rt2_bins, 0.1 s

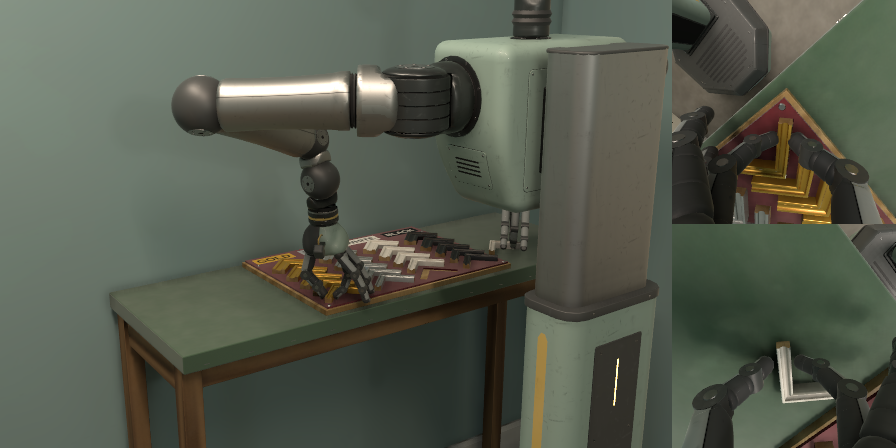R 423 -365 22, -1 5 -100, -70 71 4, 20, tips 0 -20 145, 23 102 129, 0 18 146, -23 103 129. L 359 214 34, -1 -7 -100, 71 70 -6, 8, tips 0 14 144, 23 -77 145, 0 -12 146, -23 -78 145. Base. Camera -981 1088 636, 80 -53 -28, -56 -83 -1

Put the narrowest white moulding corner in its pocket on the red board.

0 128 128 128 128 128 128 231 128 129 128 128 128 128 128 127 128 128 128 128 128 128 128 128 128 128 235 128 128 128 128 128 128 128 127 128 128 128 128 128 128 128
